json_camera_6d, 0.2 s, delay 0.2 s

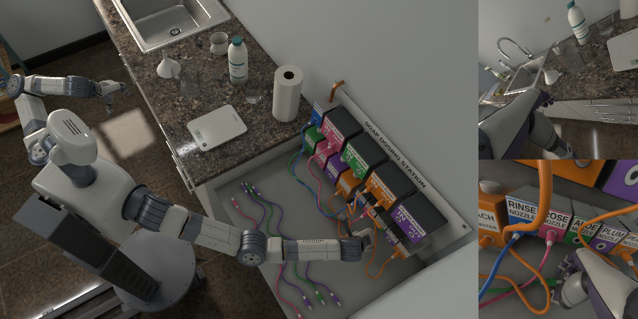R 449 288 1363, -5 19 98, 97 -24 9, 19, tips 15 23 124, 15 70 125, 6 43 75, -10 40 67, -21 39 60. L -481 -224 1424, 4 50 87, -46 78 -42, 96, tips 15 12 123, 21 -106 124, 4 -106 125, -13 -107 122, -28 -104 102. Base. Camera 1375, -4 -50 -87
{"right": {"position": [0.449, 0.288, 1.363], "rotation": [-0.256, -0.952, 0.168, 0.966, -0.243, 0.094], "gripper": 0.019, "thumb": [0.015, 0.023, 0.124], "index": [0.015, 0.070, 0.125], "middle": [0.006, 0.043, 0.075], "ring": [-0.010, 0.040, 0.067], "little": [-0.021, 0.039, 0.060]}, "left": {"position": [-0.481, -0.224, 1.424], "rotation": [0.885, 0.385, -0.263, -0.465, 0.777, -0.425], "gripper": 0.096, "thumb": [0.015, 0.012, 0.123], "index": [0.021, -0.106, 0.124], "middle": [0.004, -0.106, 0.125], "ring": [-0.013, -0.107, 0.122], "little": [-0.028, -0.104, 0.102]}, "base": [0.000, 0.000, 0.000]}

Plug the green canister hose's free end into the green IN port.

{"right": {"position": [0.448, 0.290, 1.380], "rotation": [-0.256, -0.954, 0.157, 0.965, -0.244, 0.092], "gripper": 0.018, "thumb": [0.015, 0.023, 0.124], "index": [0.015, 0.070, 0.125], "middle": [0.006, 0.043, 0.075], "ring": [-0.010, 0.040, 0.066], "little": [-0.021, 0.039, 0.060]}, "left": {"position": [-0.481, -0.224, 1.425], "rotation": [0.885, 0.385, -0.263, -0.465, 0.777, -0.425], "gripper": 0.096, "thumb": [0.015, 0.012, 0.123], "index": [0.021, -0.106, 0.124], "middle": [0.004, -0.106, 0.125], "ring": [-0.013, -0.107, 0.122], "little": [-0.028, -0.104, 0.102]}, "base": [0.000, 0.000, 0.000]}
